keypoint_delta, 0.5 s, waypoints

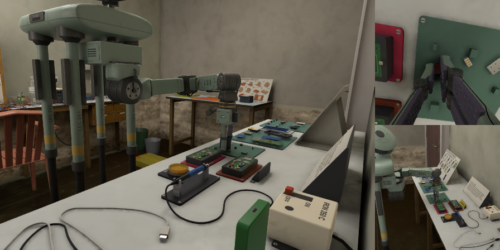R 153 269 909, 0 100 0, 45 0 89, 8. Base. Camera 289, 1 21 98, 100 -3 0

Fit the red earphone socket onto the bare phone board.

R497482496502500504496500496 B500500500
